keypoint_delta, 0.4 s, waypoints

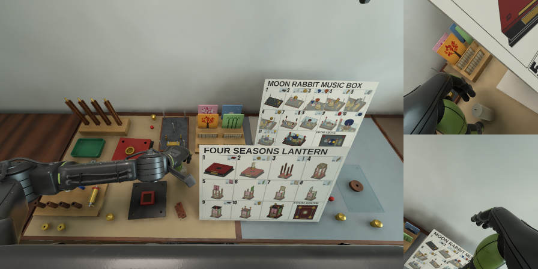R 290 111 434, 0 100 -1, 0 1 100, 96, tips 15 -12 123, 21 106 124, 4 106 125, -13 107 122, -28 104 102. L -73 604 272, 0 100 0, -42 0 -91, 46, tips 15 -16 124, 23 -77 125, 6 -77 125, -10 -40 66, -22 -39 60. Base. Head 0 55. Camera 683, 0 82 57, 100 0 0

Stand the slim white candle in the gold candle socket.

R500500500t500500500i500500500m500500500r500500500 L500524500499499497503499505t500500500i500500500m500500500r500500500l500500500 B500500500 E499499
